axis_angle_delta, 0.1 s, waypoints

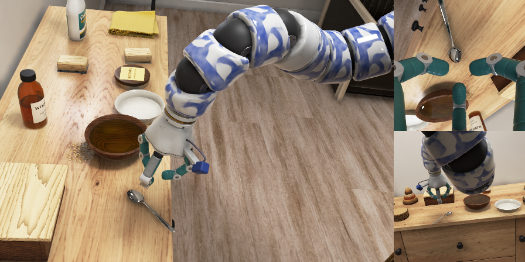R 429 244 106, 16 17 -97, 64 73 24, 28, tips 0 -22 133, 19 11 132, -19 11 132. Camera 56 654 688, 44 -63 -64, -75 -65 13

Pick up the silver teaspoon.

position: -0.5 0.1 -1.4; rotation: -0.32 0.11 0.94 8.0; gripper: 2.8; index: -0.1 0.0 0.0; middle: 0.1 0.0 0.0
